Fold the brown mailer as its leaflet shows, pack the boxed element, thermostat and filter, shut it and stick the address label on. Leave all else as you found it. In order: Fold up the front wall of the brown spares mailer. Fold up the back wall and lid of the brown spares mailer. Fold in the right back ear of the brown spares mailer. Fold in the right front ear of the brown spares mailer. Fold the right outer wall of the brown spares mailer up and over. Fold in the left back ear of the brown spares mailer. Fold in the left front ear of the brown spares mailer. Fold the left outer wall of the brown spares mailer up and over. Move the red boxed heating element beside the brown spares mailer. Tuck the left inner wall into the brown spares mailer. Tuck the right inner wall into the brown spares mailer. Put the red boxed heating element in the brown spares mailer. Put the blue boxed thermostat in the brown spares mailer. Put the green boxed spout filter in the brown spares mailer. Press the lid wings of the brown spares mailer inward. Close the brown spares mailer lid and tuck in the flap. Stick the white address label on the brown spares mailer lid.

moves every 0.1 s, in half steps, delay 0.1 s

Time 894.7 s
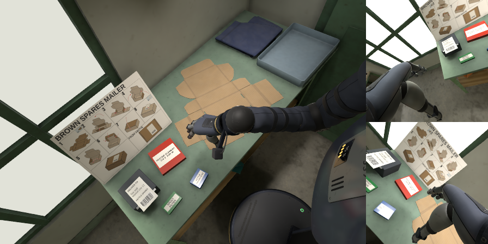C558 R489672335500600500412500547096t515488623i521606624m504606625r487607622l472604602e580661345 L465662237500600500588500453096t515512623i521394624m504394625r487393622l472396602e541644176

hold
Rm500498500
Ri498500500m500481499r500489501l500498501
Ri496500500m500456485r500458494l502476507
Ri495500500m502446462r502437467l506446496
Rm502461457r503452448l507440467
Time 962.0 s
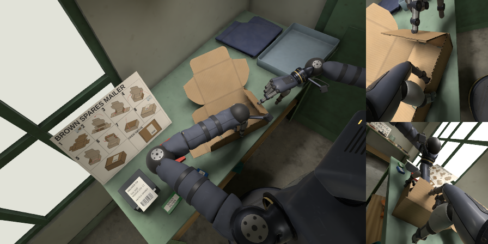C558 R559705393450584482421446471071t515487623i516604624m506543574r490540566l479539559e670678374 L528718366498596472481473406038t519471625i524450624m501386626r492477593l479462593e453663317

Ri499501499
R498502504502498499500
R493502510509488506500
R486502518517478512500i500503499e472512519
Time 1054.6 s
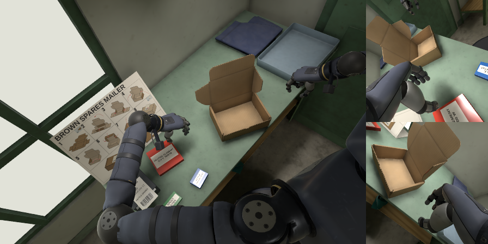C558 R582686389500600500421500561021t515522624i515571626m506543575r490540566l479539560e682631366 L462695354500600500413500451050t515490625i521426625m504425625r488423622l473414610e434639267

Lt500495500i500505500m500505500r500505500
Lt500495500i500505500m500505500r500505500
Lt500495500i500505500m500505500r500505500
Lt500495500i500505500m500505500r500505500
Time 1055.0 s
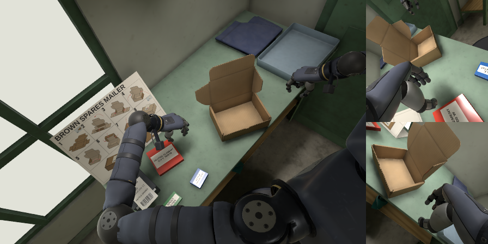C558 R582686389500600500421500561021t515522624i515571626m506543575r490540566l479539560e682631366 L462695354500600500413500451037t515484625i521433625m504431625r488429622l472410609e434639267

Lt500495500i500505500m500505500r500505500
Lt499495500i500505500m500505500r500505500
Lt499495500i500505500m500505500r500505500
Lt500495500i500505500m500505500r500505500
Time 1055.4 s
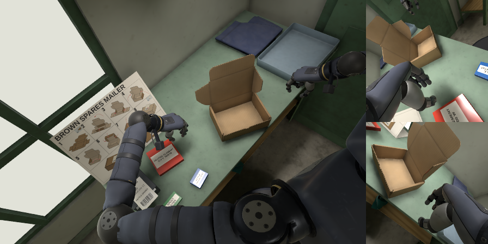C558 R582686389500600500421500561021t515522624i515571626m506543575r490540566l479539560e682631366 L462695354500600500413500451025t515478625i521439625m504437625r488436622l472410609e434639267

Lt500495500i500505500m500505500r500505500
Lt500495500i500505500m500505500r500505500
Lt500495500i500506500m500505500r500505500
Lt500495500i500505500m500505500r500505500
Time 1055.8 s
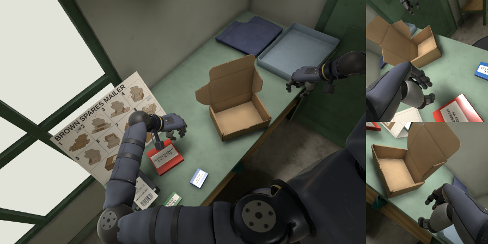C558 R582686389500600500421500561021t515522624i515571626m506543575r490540566l479539560e682631366 L462695354500600500413500451013t515472625i521445626m504444626r488442622l472410609e434639267

L484506489500498500500t500504500i500484500m500486500r500491500l501516501
L458518474500496500500t500514500i500476500m500480500r499478501l500509501
L437528463500494500500t500522500i500471500m500471500r499473500l500497499
L430532458500494500500t500526499i500472499m500472499r500473500l500485497
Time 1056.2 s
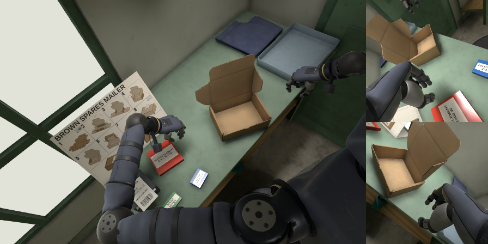C558 R582686389500600500421500561021t515522624i515571626m506543575r490540566l479539560e682631366 L458697352499600500414500450027t515475625i521434626m504434626r487434622l473421610e434639265

L435538461500494500500t500525499i500473499m500476500r501480500l500483495
L449550469499494498500t500525496i500474495m500474497r501478498l500480490
L466548478t500522493i500477490m500474492r500472491l500480488
Lt501523489i500480487m500473485r500474488l498478483
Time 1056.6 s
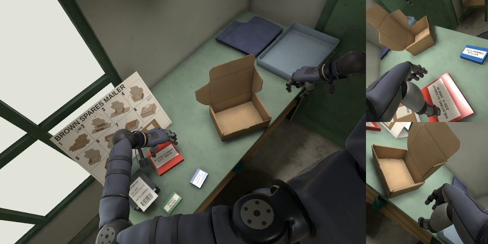C558 R582686389500600500421500561021t515522624i515571626m506543575r490540566l479539560e682631366 L445705344500600500416500446095t515508624i521396625m504399625r488402622l472400604e435640258

L496504498t498520487i500481486m500483488r500479486
Lt499514489i500487490m500489491
L500500500t500506493i500494494r500493494l499496495
Lt501502497l499496495
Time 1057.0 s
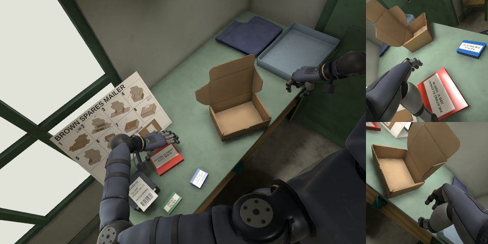C558 R582686389500600500421500561021t515522624i515571626m506543575r490540566l479539560e682631366 L443709343500600500416500446096t514534610i521372609m504372610r488373607l471379589e435641258

Lm500499499
L500508500
L500522500l499497497
L500532500
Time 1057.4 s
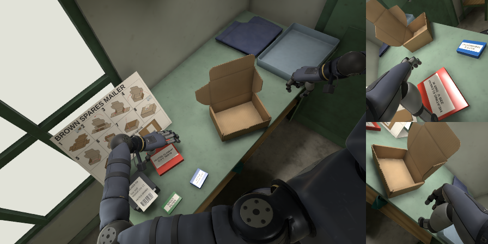C558 R582686389500600500421500561021t515522624i515571626m506543575r490540566l479539560e682631366 L443710343500600500416500446096t515536607i521371607m504370608r488370605l470377586e435642259

L501534502
L500536500e500504507
L500536500501498502500
L500534500
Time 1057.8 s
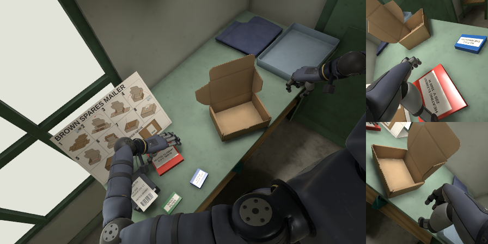C558 R582686389500600500421500561021t515522624i515571626m506543575r490540566l479539560e682632366 L442718343500600500416500445096t515536607i521371607m504370608r488370605l469375583e435644260

L500534500
L500526500
hold
L500502500
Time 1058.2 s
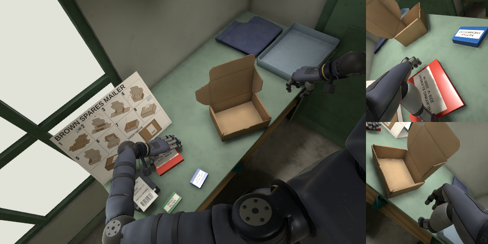C558 R582686389500600500421500561021t515522624i515571626m506543575r490540566l479539560e682632366 L443724343500600500417500445096t515536607i521371607m504370608r488370605l469375583e436646261

L500500500
hold
Lt500495505i500505505m500505505r500505504l501504505
hold
